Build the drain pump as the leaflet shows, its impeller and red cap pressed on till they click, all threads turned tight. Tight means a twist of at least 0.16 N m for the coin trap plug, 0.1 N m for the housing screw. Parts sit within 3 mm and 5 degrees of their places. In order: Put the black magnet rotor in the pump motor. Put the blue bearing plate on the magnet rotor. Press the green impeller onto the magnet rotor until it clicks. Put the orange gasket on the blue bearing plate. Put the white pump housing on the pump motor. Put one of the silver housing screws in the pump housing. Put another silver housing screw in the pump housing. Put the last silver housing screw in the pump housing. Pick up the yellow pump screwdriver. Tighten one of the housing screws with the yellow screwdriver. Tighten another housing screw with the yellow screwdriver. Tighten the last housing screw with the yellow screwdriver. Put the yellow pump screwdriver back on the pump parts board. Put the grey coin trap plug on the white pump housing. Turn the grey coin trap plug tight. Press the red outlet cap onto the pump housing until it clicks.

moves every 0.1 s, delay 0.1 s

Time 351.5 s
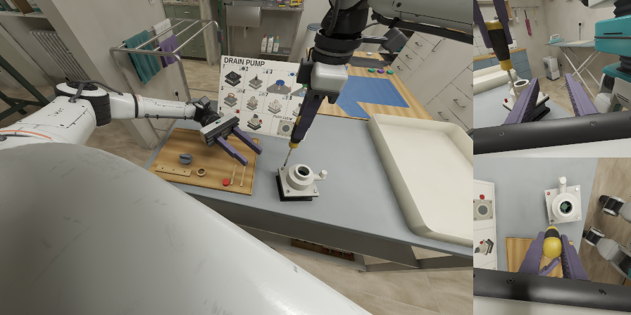C552 R541573327500600500485500401029e579508262 L513591320568505427427500432050e416553327 E532552

R500500501500443500500
R499500501500443500500
R499500501500443500500
R498500500500443500500
R498500500500448500500e499502501
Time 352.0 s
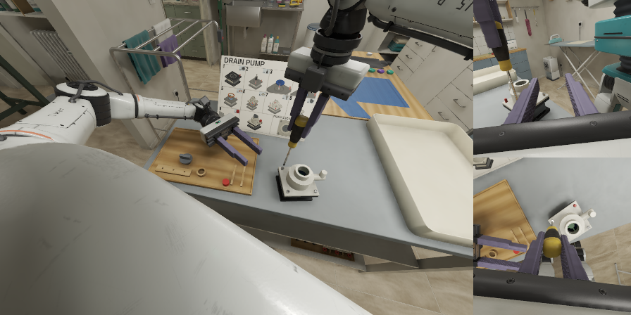C552 R541573327500600500581500441029e580512263 L513591320568505427427500432050e416553327 E532552

R499500500500468500500
R500500500500489500500
hold
hold
R500504499500500500500
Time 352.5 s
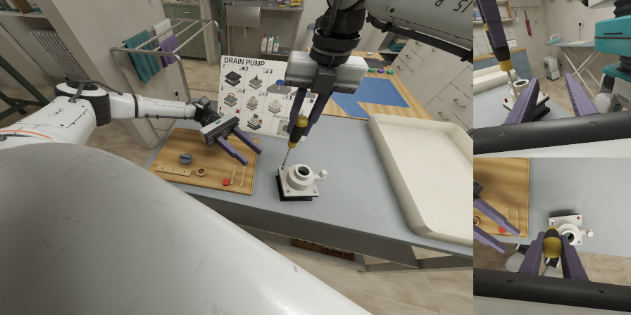C552 R541573327500600500597500477029e580513264 L513591320568505427427500432050e416553327 E532552

R500509499
R500510499
R500508500500504500500
R500505500500524500500
R501504501500545500500
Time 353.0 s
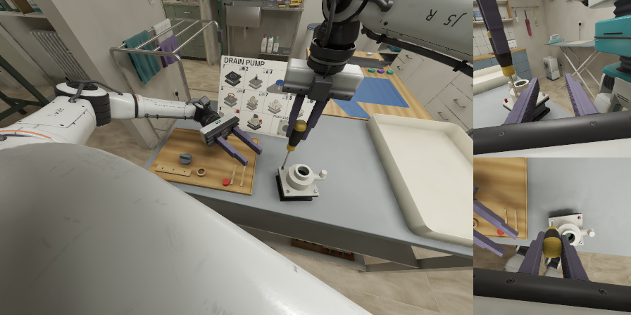C552 R541576327500600500595500470029e581514264 L513591320568505427427500432050e416553327 E532552

R501505501500555500500
R502505500500557500500
R501505500500557500500
R501504500500557500500e499491497
R501504500500557500500e499491497
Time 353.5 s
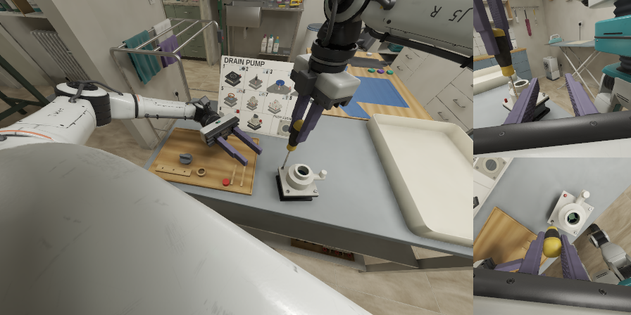C552 R541576327500600500523500403029e581512264 L513591320568505427427500432050e416553327 E532552

R501504499500557499500
R501505499500557499500
R501505499500558500500
R501505499500558500500
R500505499500557499500
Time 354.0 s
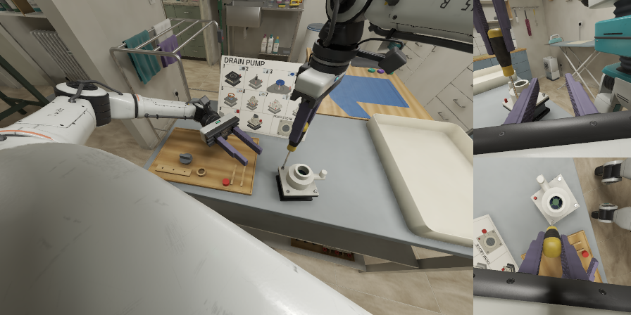C552 R541576327499600500425500434029e580508262 L513591320568505427427500432050e416553327 E532552

R500504499499557499500
R500504499499557499500e494490498
R500504499499557500500e493489498
R500504499500557499500
R499505499499557499500
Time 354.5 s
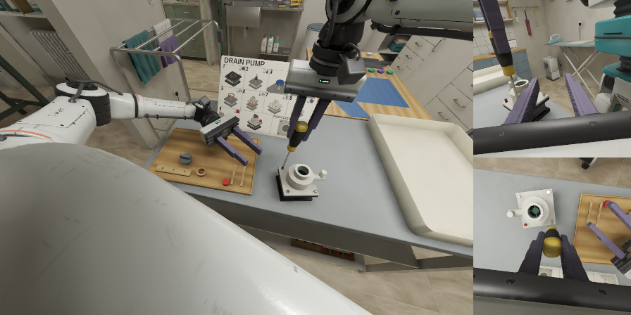C552 R541576326499600500406499535029e578502261 L513591320568505427427500432050e416553327 E532552

R500505500499558500500
R500504500499558500500
R499504500499557500500
R499504500499557499500
R499504500499553500500
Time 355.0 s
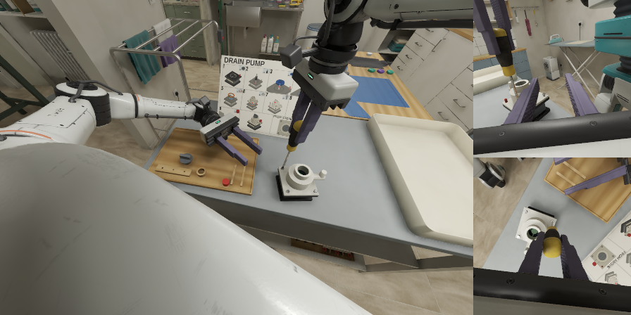C552 R541576327499600500487499599029e574498260 L513591320568505427427500432050e416553327 E532552

R499504500500533500500
R499504500500512500500
hold
R500504500
R500504500499496500500
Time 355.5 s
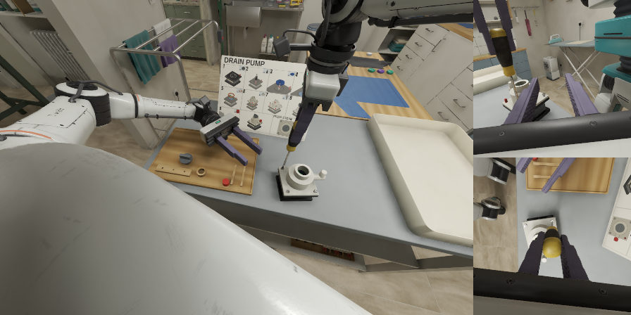C552 R540576327500600500527500596029e571495259 L513591320568505427427500432050e416553327 E532552

R501501500499475500500e502503501
R501497499500453500500
R501497499500443500500
R501498499500442500500
R501499500500442500500
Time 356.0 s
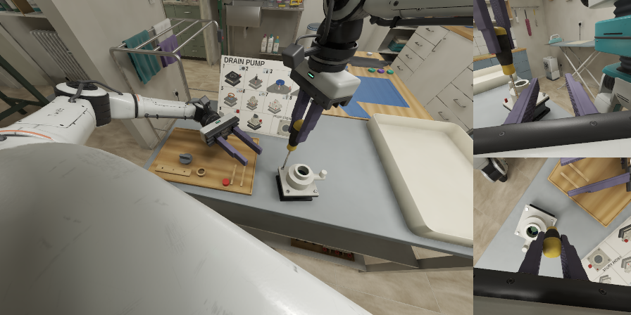C552 R541575326500600500458500591029e573497260 L513591320568505427427500432050e416553327 E532552

R501499500500442500500
R501500501500441500500
R501500501500441500500
R501500501500442500500e504507502
R500500500500442500500
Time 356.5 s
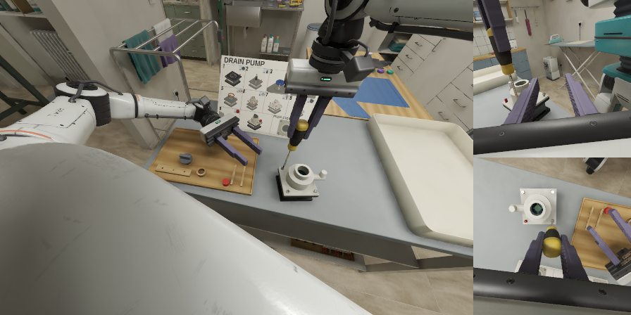C552 R541575327500600500401500513029e578504261 L513591320568505427427500432050e416553327 E532552

R500500501500441500500
R500500501500441500500
R500500501500442500500
R499500500500442500500
R499500501500441500500
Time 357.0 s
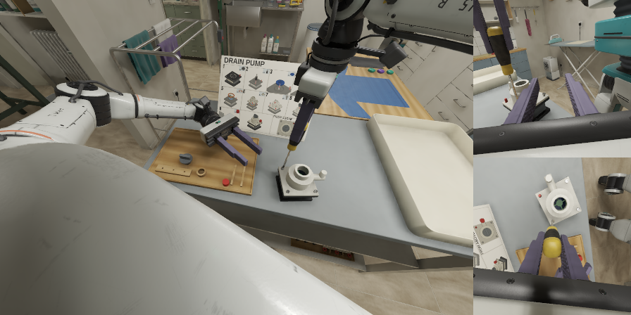C552 R541576327500600500445500417029e580508262 L513591320568505427427500432050e416553327 E532552

R499500501499441500500e499505501
R499500500499442500500
R499500500500442500500
R499500500500441500500
R499500500500441500500
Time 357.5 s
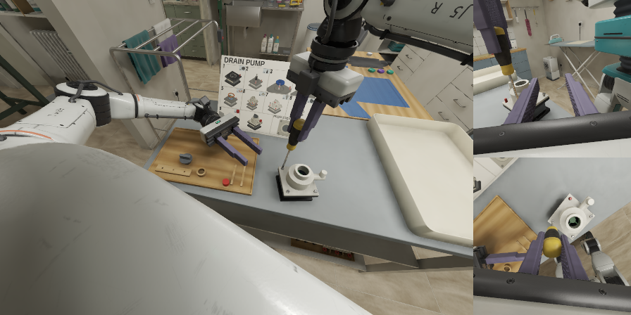C552 R541575327500600500560500420029e580512263 L513591320568505427427500432050e416553327 E532552

R499503500500441500500
R500506499500450500500
R500504500500491500500
R500504500500535500500
R500504501500555500500e500494497
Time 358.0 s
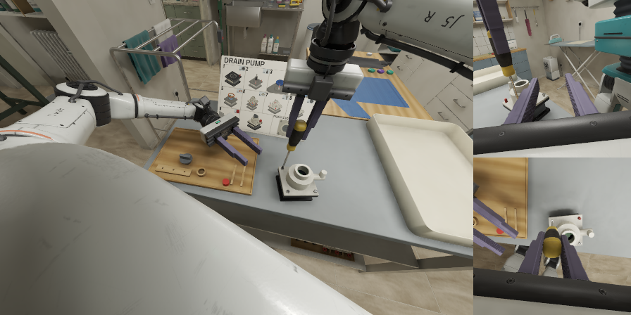C552 R541576327500600500595500469029e581515264 L513591320568505427427500432050e416553327 E532552

R501504501500560500500e499493498
R501503501500560500500e500494497
R501503500500560500500
R501503500501560500500
R501503500501560500500
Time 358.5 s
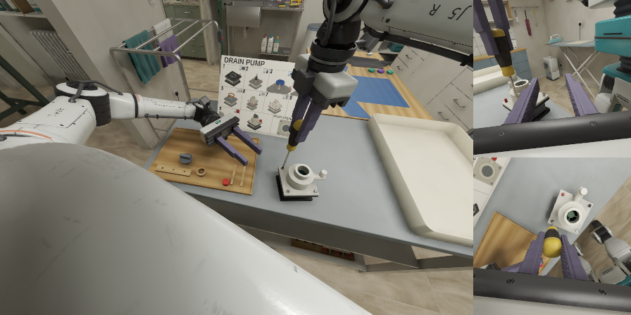C552 R541576327500600500514500401029e580511263 L513591320568505427427500432050e416553327 E532552

R501503500500560500500
R501503500500560500500
R500503500500560499500e496490498
R500503500500560499500
R501503499500560499500
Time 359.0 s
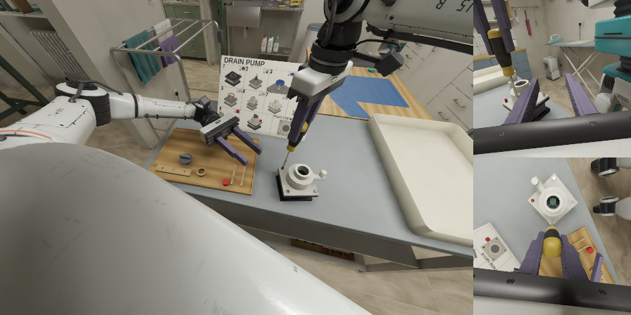C552 R541576327500600500417500445029e579508262 L513591320568505427427500432050e416553327 E532552

R501503499500559500500
R501503499500559500500
R500503500500560499500
R499503500500560499500e491488498
R499503500500560499500
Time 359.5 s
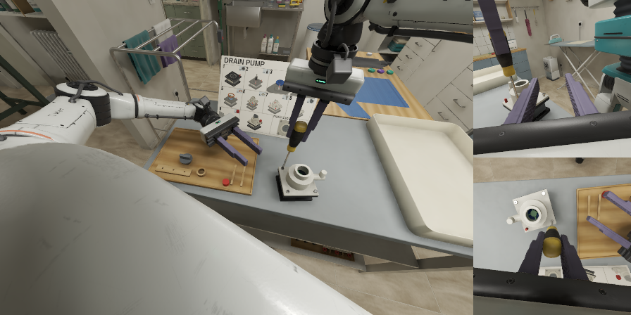C552 R541576327500600500414500550029e578503261 L513591320568505427427500432050e416553327 E532552

R500503500500560500500
R500503500500560500500
R500503500499560500500
R499503500499552499500
R500500500499510499500
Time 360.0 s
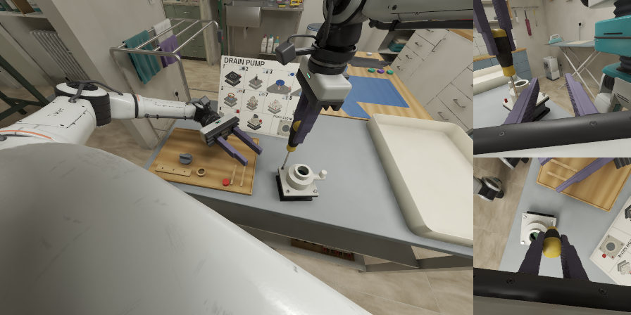C552 R541576327500600500506500600029e573497260 L513591320568505427427500432050e416553327 E532552

R501497499500466500500
R502497499500446500500e508506500
R501498499500442500500
R500499500500442500500
R501500501500442500500
